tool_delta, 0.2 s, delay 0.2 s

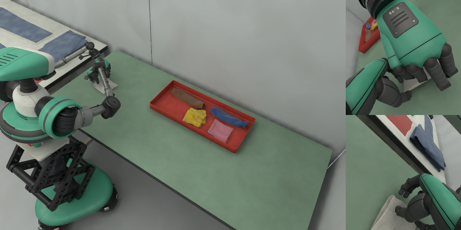R -507 1237 1370, 8 99 11, -78 0 62, 26, tips 15 26 125, 24 67 125, 6 67 125, -10 40 66, -21 39 59. L -456 1237 1435, 2 100 1, -79 1 62, 26, tips 15 -27 125, 24 -68 126, 7 -68 126, -9 -40 66, -22 -39 60. Base. Camera 1274, 2 76 65, 100 -3 0

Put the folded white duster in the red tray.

R502500518500500500499t500500499i500500500m500500500r500500501l501499500 L501500518500500500501t500500500i500501500m500500500l500500500 B500500500
